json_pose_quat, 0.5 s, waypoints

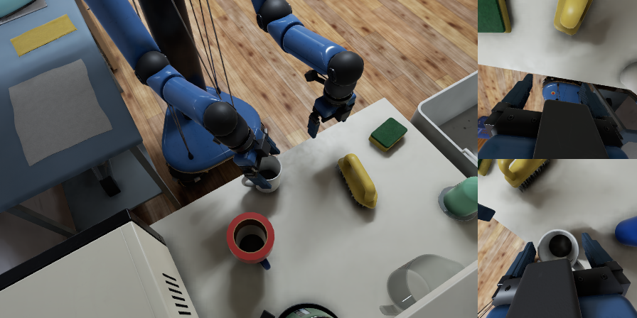R 681 -24 97, 36 36 -86, 70 -71 0, 94. L 648 190 91, 0 0 -100, 0 -100 0, 94. Camera 983 -225 859, -43 17 -89, 49 87 -7
{"right": {"position": [0.681, -0.024, 0.097], "rotation": [0.100, -0.893, -0.368, -0.241], "gripper": 0.094}, "left": {"position": [0.648, 0.190, 0.091], "rotation": [0.000, -1.000, 0.000, 0.000], "gripper": 0.094}}

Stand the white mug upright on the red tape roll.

{"right": {"position": [0.681, -0.024, 0.060], "rotation": [0.100, -0.892, -0.368, -0.241]}}
